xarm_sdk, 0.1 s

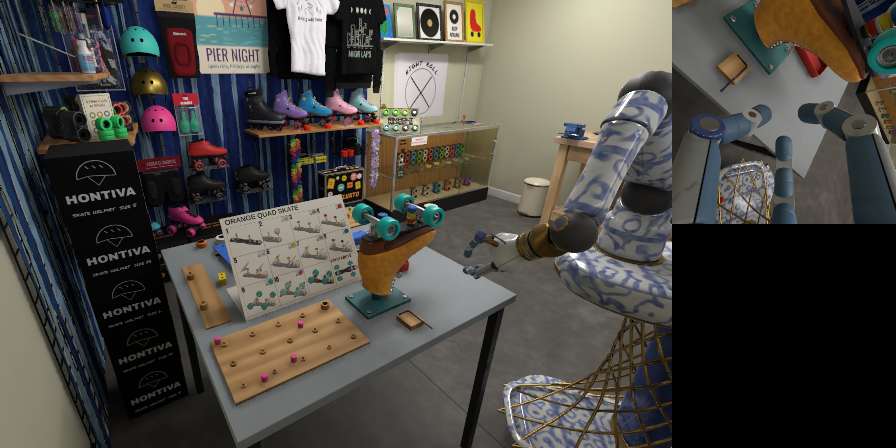R 481 249 989, 57 -51 -64, -42 -85 31, 31, tips 0 -22 147, 21 12 147, -21 12 147. Base. Camera 588 1067 1424, 26 -88 -40, -96 -28 0
arm.set_servo_cartesian([480.9, 249.5, 988.6, 154.3, -44.6, -7.5])
arm.set_gripper_position(183)
arm.move_thumb(0.0, -22.1, 146.9)
arm.move_index(21.0, 11.7, 146.5)
arm.move_middle(-20.7, 11.8, 146.7)
base.move(0.0, 0.0, 0.0)

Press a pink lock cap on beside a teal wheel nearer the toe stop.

arm.set_servo_cartesian([460.4, 297.5, 963.8, 166.9, -29.2, -17.2])
arm.set_gripper_position(143)
arm.move_thumb(0.0, -21.1, 146.9)
arm.move_index(20.0, 11.7, 146.5)
arm.move_middle(-18.7, 10.8, 146.7)
